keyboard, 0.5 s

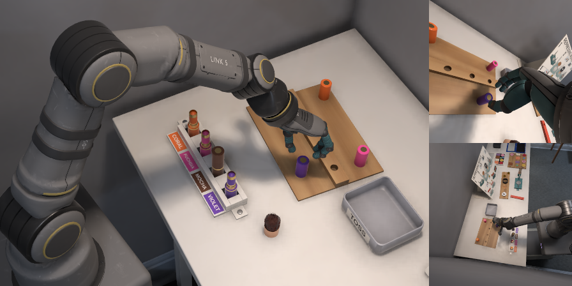R 169 1028 758, 0 100 0, 99 0 -16, 30, tips 12 18 104, 20 61 105, 5 61 105. Base. Camera 1107, 1 80 60, 100 -1 0

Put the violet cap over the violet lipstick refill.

> f12
